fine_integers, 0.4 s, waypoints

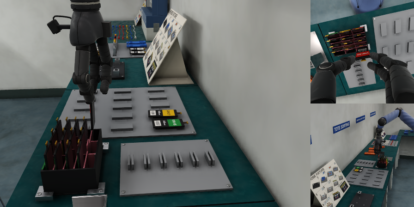R 579 -338 175, 1 2 -100, 43 90 3, 35, tips 0 -30 176, 15 30 178, -15 26 177. Camera 535 -1006 416, 25 89 -39, 96 -27 0
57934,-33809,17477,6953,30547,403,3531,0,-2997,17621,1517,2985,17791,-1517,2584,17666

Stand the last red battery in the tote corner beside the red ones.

57876,-33812,16534,6993,30457,389,2073,0,-2707,17532,1517,2447,17662,-1517,2555,17656
